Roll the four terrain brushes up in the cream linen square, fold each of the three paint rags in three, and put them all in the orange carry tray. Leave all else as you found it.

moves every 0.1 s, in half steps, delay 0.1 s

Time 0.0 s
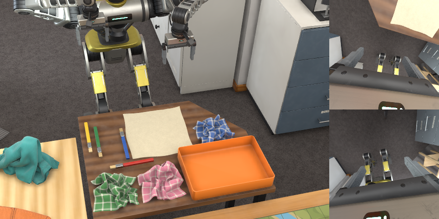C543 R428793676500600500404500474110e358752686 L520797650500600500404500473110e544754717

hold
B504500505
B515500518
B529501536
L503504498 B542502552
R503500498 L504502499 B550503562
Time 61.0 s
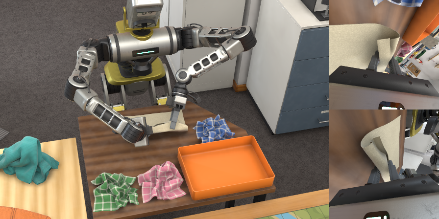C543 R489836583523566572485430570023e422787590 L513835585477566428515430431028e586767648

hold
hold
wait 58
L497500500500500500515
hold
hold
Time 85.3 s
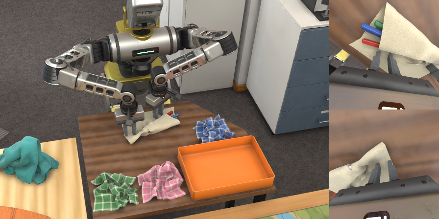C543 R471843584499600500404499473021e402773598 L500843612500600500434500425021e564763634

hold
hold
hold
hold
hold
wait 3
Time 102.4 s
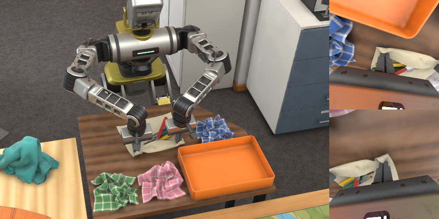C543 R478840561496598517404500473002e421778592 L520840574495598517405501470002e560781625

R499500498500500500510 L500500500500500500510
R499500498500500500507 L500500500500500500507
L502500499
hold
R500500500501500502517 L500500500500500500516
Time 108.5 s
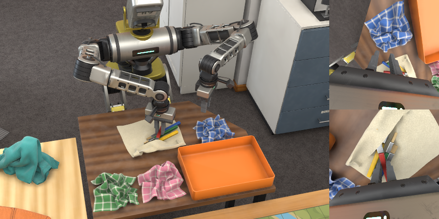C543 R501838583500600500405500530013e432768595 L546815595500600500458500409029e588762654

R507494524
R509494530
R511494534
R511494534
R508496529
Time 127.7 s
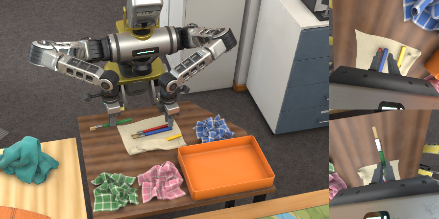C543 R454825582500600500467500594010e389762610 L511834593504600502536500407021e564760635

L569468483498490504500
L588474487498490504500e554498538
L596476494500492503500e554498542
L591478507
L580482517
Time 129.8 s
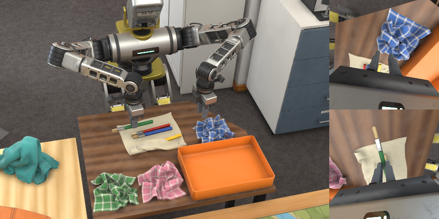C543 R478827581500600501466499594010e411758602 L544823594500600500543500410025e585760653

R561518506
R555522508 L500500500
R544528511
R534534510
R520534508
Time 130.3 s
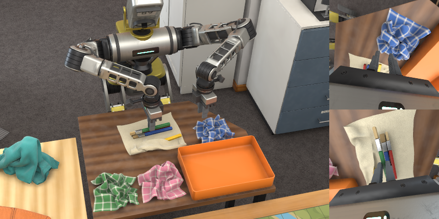C543 R494833583500600500465500594010e426760599 L544823594500600500543500410025e585760653

R508528501
R500520500
R500510500
R500504500
R500502500500500500507
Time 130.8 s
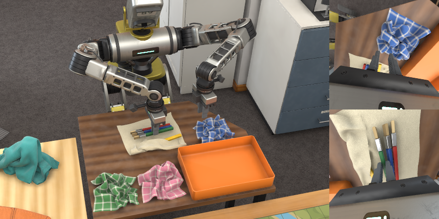C543 R496839584500600500465500594010e429762597 L544823594500600500543500410025e585760653

hold
hold
hold
hold
hold
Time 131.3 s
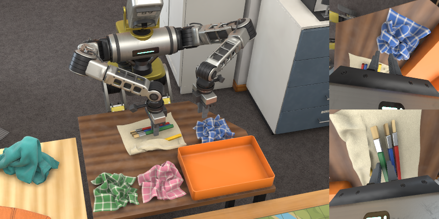C543 R496840584500600500465500594017e429763597 L544823594500600500543500410025e585760653

R500498500
R500490500
R500480500
R497470500
R489462498500500500506 L496502498
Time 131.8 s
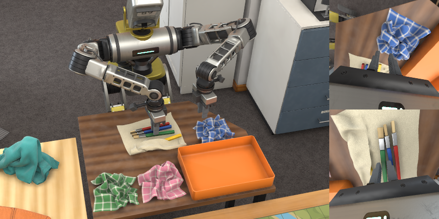C543 R496837584500600500465500594017e429762598 L544823594500600500543500410025e585760653

R465464495 L483506493
R438468492500500500505e442482514 L468510486
R414472489e421486519 L456514479
R403476490e408494523 L448518475
R404480492e411502526 L446522475
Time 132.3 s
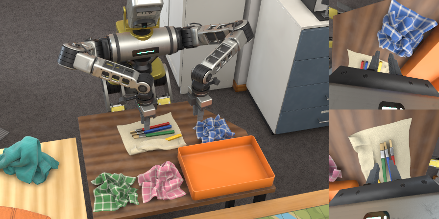C543 R484828582500600500466500594028e416758601 L538825591500600500543500410025e581760648

R408482494501500502503e419506528 L444524473
R414484499e423510530 L440530471
R419486503e429512531 L439534469
R436492503e445512526 L453538475
R461494503 L469536483
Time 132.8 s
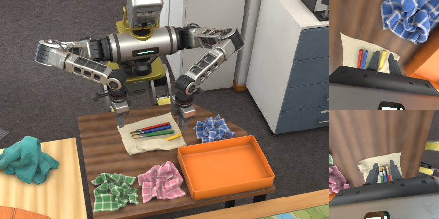C543 R460824581500600500465500594031e393760609 L522832584500600501543500410025e569763636

R484498502 L487534492
L496530498
R500500500 L500522500
L500514500
L501510502
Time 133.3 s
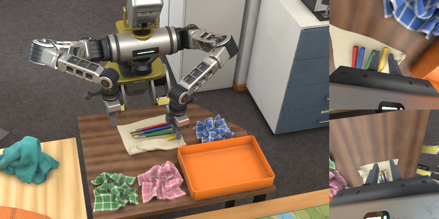C543 R454823582500600500465500594031e389761611 L518840581500600500543500410025e565767632

hold
hold
R499500498 L501504502500500500497
L501496502500500500495
L502488499
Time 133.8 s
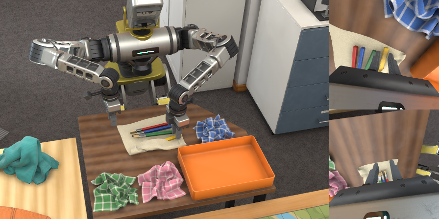C543 R454823582500600500465500594031e389761611 L518840581500600500543501410022e566767632

L500484500
L500488500
hold
hold
hold
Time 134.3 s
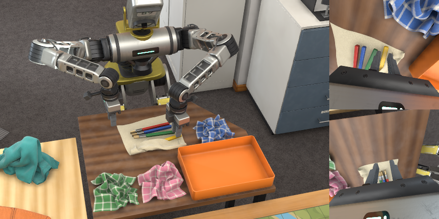C543 R454823582500600501465500594031e389761611 L518838581500600500543500410020e566766633

L507502503e500492503
L512504504e506494505
L511506502
L507510503
L503514500
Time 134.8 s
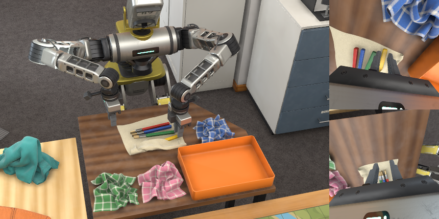C543 R454823582500600500465500594031e389761611 L520839582500600500543500410020e567766634

L500516500
L500512500
hold
hold
hold
L498500501500500500495
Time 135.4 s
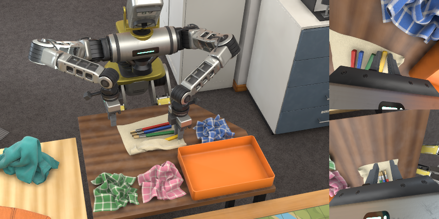C543 R454823582500600501465500594031e389761611 L521842582500600500543500410020e567767633

hold
L500500500500500500495
hold
L500500500500500500496
hold
L500500500500500500496
hold
hold
L500500500500500500504
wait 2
L504498502
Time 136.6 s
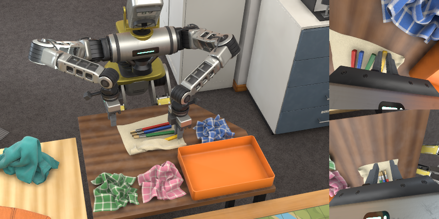C543 R454823582500600501465500594031e389761611 L520842582500600500543500410013e567767633

L510496503
L519492509502500499500
L525490512500500497500
L529488514501500494500
L529486514501500492500
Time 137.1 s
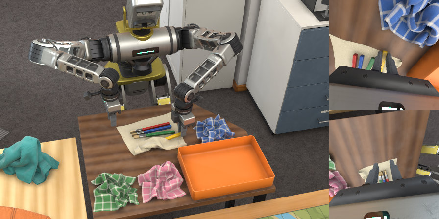C543 R454823582500600501465500594031e389761611 L525840584501600500543500410013e570766635

L524482510503500490500
L515478504504500492500
L510472500503500493500
L508468497501500494500
L505472497
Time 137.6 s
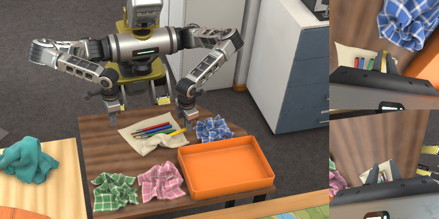C543 R454823582500600501465499594031e389761611 L530834586508600503543499410013e571763638

L502482496500498497500
L500490497
hold
hold
hold
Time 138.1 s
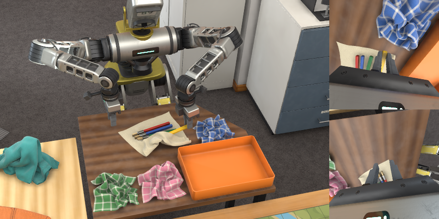C543 R454823582500600501465500594031e389761611 L530830585510599503544499410013e569761638

hold
R518506490500500500496
R538514478
R561524465500500500496
R577532456
R574536460500500500496
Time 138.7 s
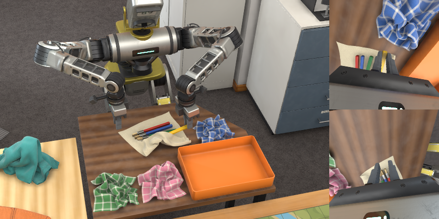C543 R462826577500600501466499594023e397761606 L530830585510599503544498410013e569761638

R562536466
R543536477499500498496 L500500500
R530536487e534510486
R518536495499500498496
R512536496
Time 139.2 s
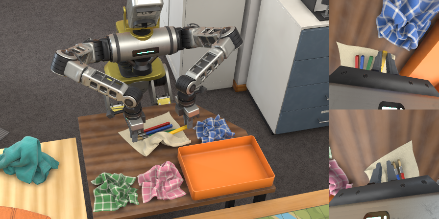C543 R476835569500600501466499594015e413764598 L530830585510599503544498410013e569761638

R506528498500500500497
R502518499
R500508500
hold
hold
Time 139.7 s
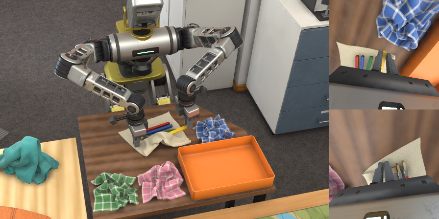C543 R478842569500600501466499594007e415767597 L530830585510599503544499410013e569761638

hold
R500500500500500500503
R500500500500500500503
R500502500500500500497
R500504500500500500497
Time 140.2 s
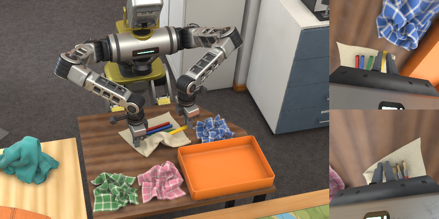C543 R478842569500600501466500594010e415766597 L530830585510599503544499410013e569761638

R500504500
R500504500
R498504501
R496504501
R490504502
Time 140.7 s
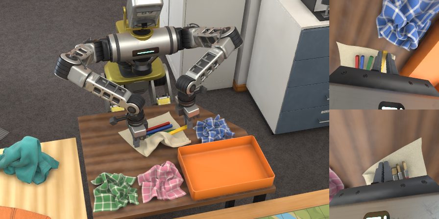C543 R478843569500600500466500594003e415767597 L530830585510599503544499410013e569761638

R485504503
R481504504
R480506502
R480506502
R479508505
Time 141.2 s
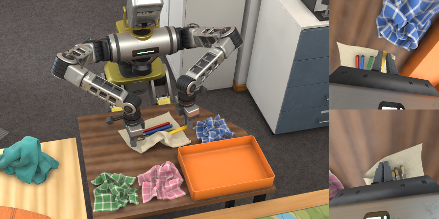C543 R474843570500600500466500594003e411767597 L530830585510599503544499410013e569761638

R479508505
R478508503
R480508502
R482508503
R488508504
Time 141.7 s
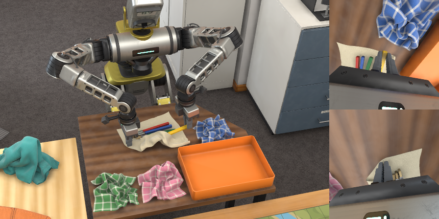C543 R470843570501600500466500594003e407767599 L530830585510599503543499410013e569761638

hold
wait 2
L504498499
R494510502 L506498501
L510498503
L512496504500500497500
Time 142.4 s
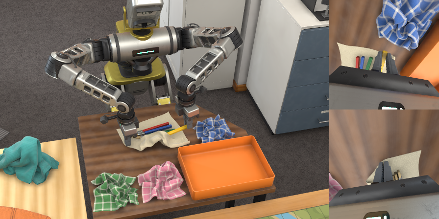C543 R469843571501600500466500594003e406767599 L530830585510599503543499410013e570761638

L514496502
L514496502
L515496504
L517494503
L515494504500498497500
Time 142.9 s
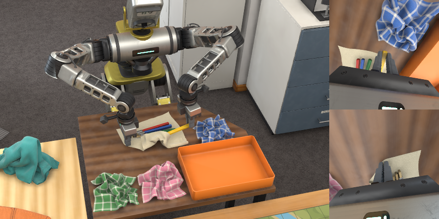C543 R469843571501600500466500594003e406767599 L532830587511599504542499409013e571761639

L515494504
L515494504
L511496505e504490509
L510498503
R497508500 L510498503500500497500
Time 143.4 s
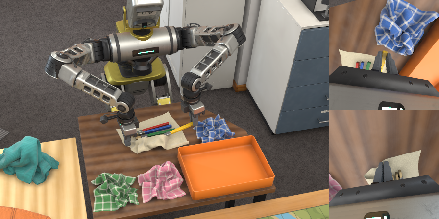C543 R469843571501600500466500594003e406767599 L536828588512599504543498410013e573759641

L511496505
L511496505
L511496505
L508498504
L506498501
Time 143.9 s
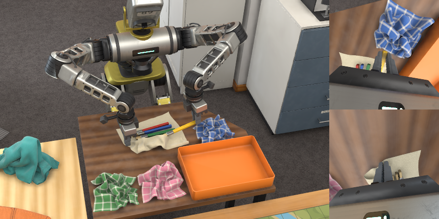C543 R469843571500600500466500594003e406767599 L539828589513599504543498410013e574759643

L504500499
hold
hold
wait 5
R497498500 L504500502
R496488501501500502506 L511500505
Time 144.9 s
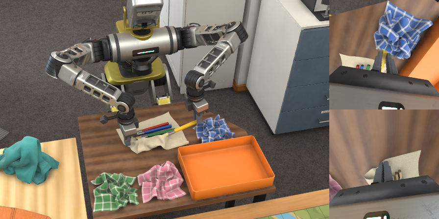C543 R469843571500600500466500594003e406767599 L540827589513599504543498410013e575759644

R498468501 L522500514
R498452504498498501534 L527498525
R497448517498496501500 L524494544497500507500
R496452530500492500522 L517490559496500515500
R497462534500492500500 L509492557495500518500
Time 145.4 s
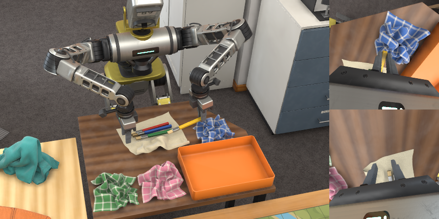C543 R468834572499600500464500593039e404763601 L545827595511599503543498410013e582758650

R497476527501494502500 L502494545497500517500
R498490514 L500496524
R499498506500498500500 L501498509
hold
hold
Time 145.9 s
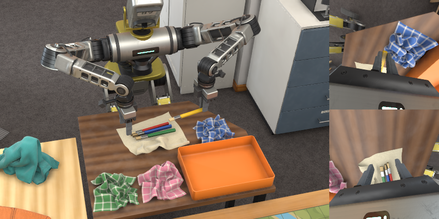C543 R467828578499600500460499592060e402761604 L546825605500600501543500410013e591760660

hold
hold
R500500500
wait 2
R520502508
R545504515e539488492
R571510524500502500500e561486486
R586516528e575490484
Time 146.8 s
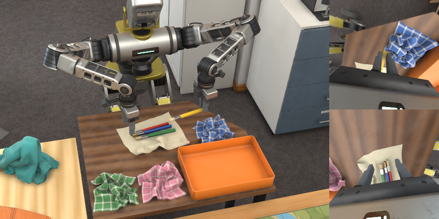C543 R472829580499600500460499591060e406760603 L546825605501600501543500410013e591760660

R584520529500502497500e575498484
R571522524500502497503
R549524517
R530528511
R519530506
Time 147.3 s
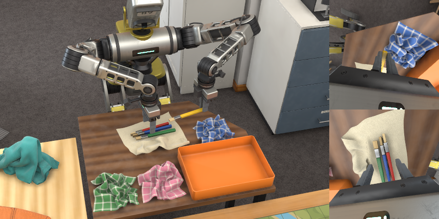C543 R491834586500600500461500592063e423760599 L546825605501600501543500410013e591760660

R513534505
R507528503
R501520502500500500497
R502510499
hold
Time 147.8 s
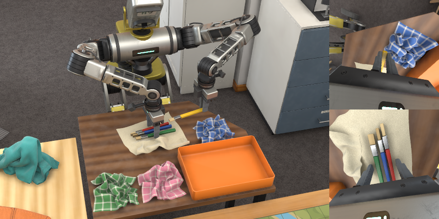C543 R494841587500600500461500592061e427763597 L546825605500600501543500410013e591760660

R502500496500500500497
R502498496
R502500496500500500497
R500500497
R499500496500500500497
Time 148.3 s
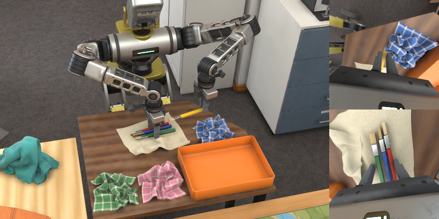C543 R495842587500600500462500592054e428763597 L546825605500600501543500410013e591760660

R501500494
R500500497500500500497
hold
R500500500500500500497
hold
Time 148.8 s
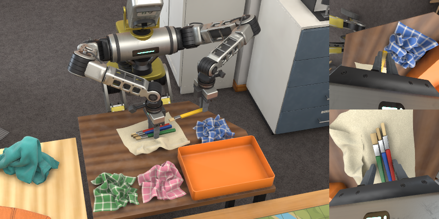C543 R495842586500600500462500592048e428763597 L546825605500600501543500410013e591760660

R500500500500500500497
hold
R500500500500500500497
hold
R500500500500500500497
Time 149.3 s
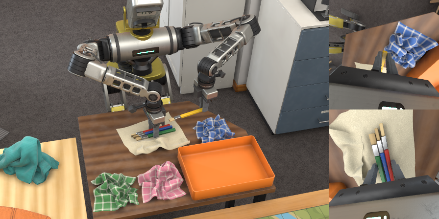C543 R495842586500600500462500592039e428763597 L546825605500600501543500410013e591760660

hold
R500500500500500500497
hold
hold
hold
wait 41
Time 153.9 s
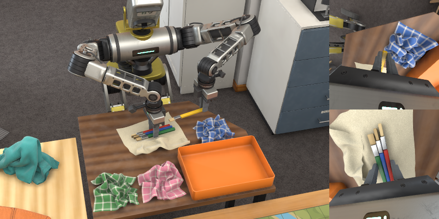C543 R495842586500600500462500592035e428763597 L546825605500600501543500410013e591760660

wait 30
R500500500500500500509
hold
hold
hold
hold
hold
R500490500
R500482500
